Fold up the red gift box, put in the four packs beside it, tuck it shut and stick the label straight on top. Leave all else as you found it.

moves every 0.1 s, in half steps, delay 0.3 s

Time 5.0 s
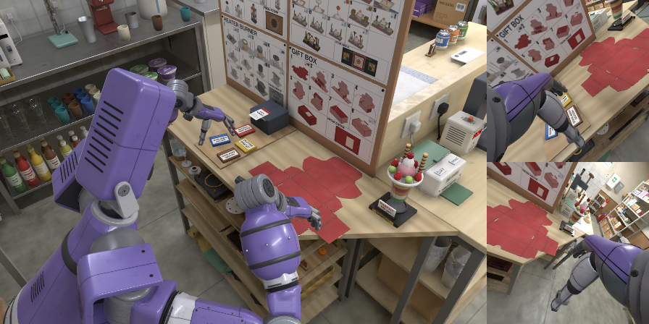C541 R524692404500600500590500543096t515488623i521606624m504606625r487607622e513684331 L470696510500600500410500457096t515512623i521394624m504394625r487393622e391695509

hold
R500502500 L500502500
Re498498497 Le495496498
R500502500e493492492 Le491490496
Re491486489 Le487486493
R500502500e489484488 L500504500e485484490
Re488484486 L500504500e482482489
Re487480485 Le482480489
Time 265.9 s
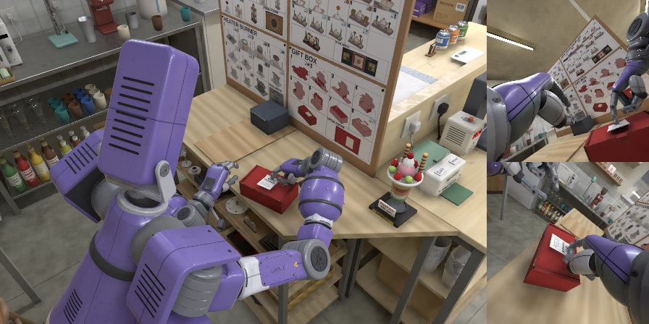C541 R528720470492599510437488577000t532578594i529611621m505540564r490538558e530692381 L486699468548544576484590458010t515471625i515436626m507457574r490460566e399715466

hold
hold
hold
Ri499491503
L501502502
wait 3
R499504498 Lt500504500i500495500
R499494498i499491504 Lt500510500i500490500
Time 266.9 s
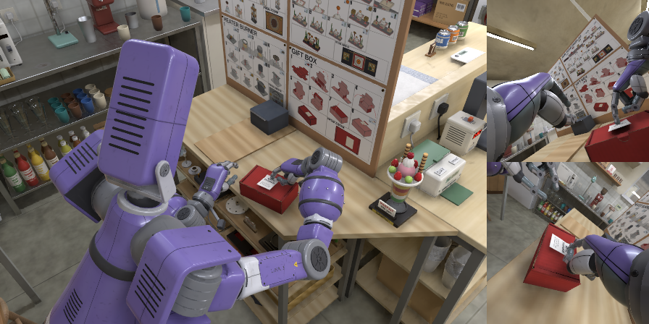C541 R528720470492599510437488577000t532578594i529610621m505540564r490538558e530692381 L486699468548544576485590458010t515471625i515436626m507457574r490460566e399715465

R500486500 L501500502t500515500i500485500
R499482498 Lt500517500i500483500
R492486491i499495501
R486496483i500503499
R489512485i501508497
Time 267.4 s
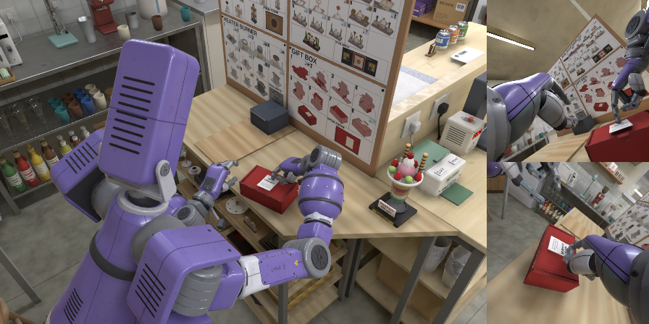C541 R528718470494600508437490577000t532578594i528603624m505540564r490538558e530691382 L486699468548544576485589458028t515483625i515424626m507457574r490460566e399715466

R496522493i501507497
R500526500i501505498
R501524502
R500520500
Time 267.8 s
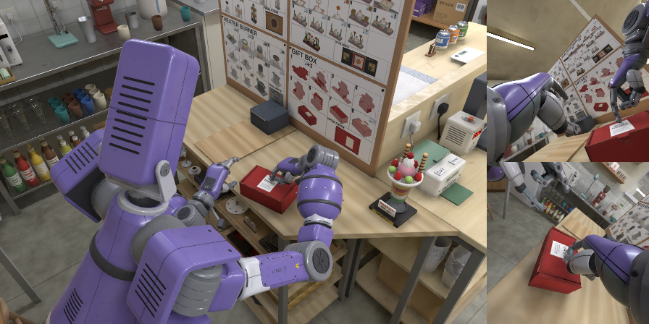C541 R526718467494600507437491577000t532578594i528607623m505540564r490538558e530693379 L486699468548544576485590458041t515492625i515415626m507457574r490460566e399715466

hold
R498504501
R498492501
R498484501
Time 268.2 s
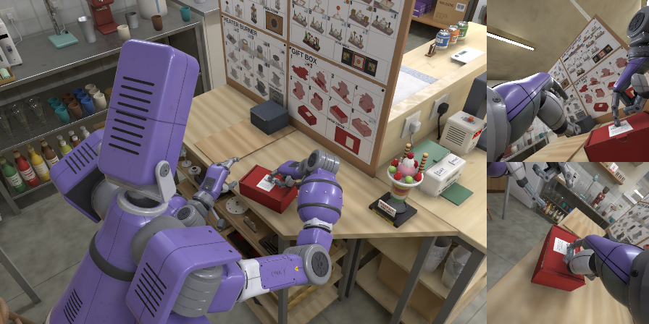C541 R527720467493599509437489577000t532578594i529613620m505540564r490538558e530694378 L486699468548544576485590458042t515492625i515415626m507457574r490460566e399715466

R497480499i500498500
R492486491i500499500
R487496482
R488510484
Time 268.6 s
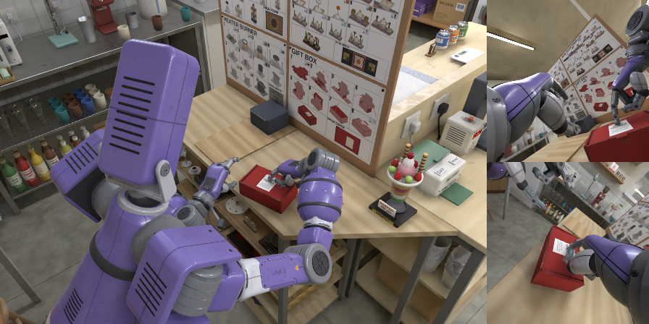C541 R526718467494600507437490577000t532578594i529610622m505540564r490538558e531693379 L486699468548544576485589458042t515492625i515415626m507457574r490460566e399715466

R496520493
R500526500
R500524500
R500518500
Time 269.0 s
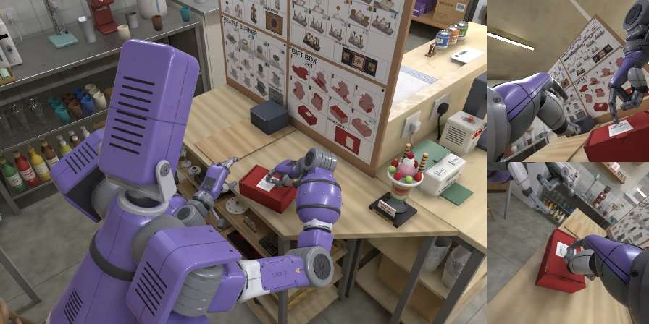C541 R524718464494600507437491577000t532578594i529610621m505540564r490538558e531695376 L486699468548544576485590458042t515492625i515415626m507457574r490460566e399715466

R498514501
R497502502
R498492501
R498484501i499498501
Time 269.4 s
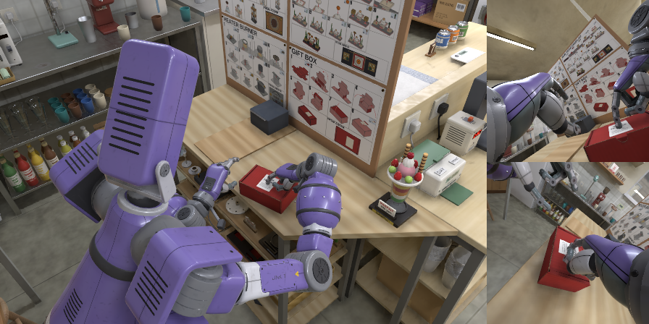C541 R525720464493599509437489577000t532578594i529612620m505540564r490538558e530696376 L486699468548544576485590458042t515492625i515415626m507457574r490460566e399715465

R497480499
R492484491
R487496482i500501500
R489512485
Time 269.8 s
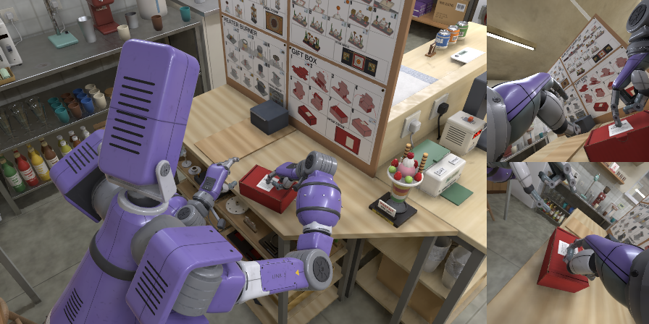C541 R524718464494600507437490577000t532578594i529609622m505540564r490538558e531695376 L486699468548544576485589458042t515492625i515415626m507457574r490460566e399715466

R497520495
R500526500
R500524500
hold
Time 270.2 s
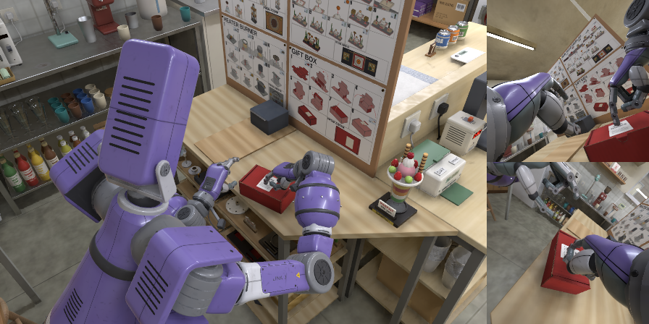C541 R522718462495600507437491577000t532578594i528610622m505540564r490538558e531697374 L486699468548544576485590458042t515492625i515415626m507457574r490460566e399715466

Ri500499500
R498502501i501498500
R498490501i501497501
R500482500
